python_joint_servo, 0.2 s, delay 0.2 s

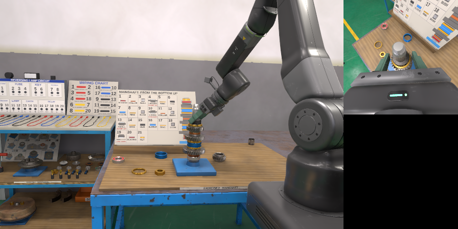R joints -15 31 99 69 28 85, 532 207 226, 43 57 -70, 80 -60 0, 61. Torso joints 484. Base. Camera -460 409 403, 98 -10 -16, -10 -99 3
arm.servo_j([-0.269, 0.540, 1.728, 1.198, 0.489, 1.489])
arm.gripper.move(0.061)
torso.move(0.484)
base.move(0.000, 0.000, 0.000)

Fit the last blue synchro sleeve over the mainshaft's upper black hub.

arm.servo_j([-0.275, 0.413, 1.900, 1.292, 0.375, 1.508])
arm.gripper.move(0.073)
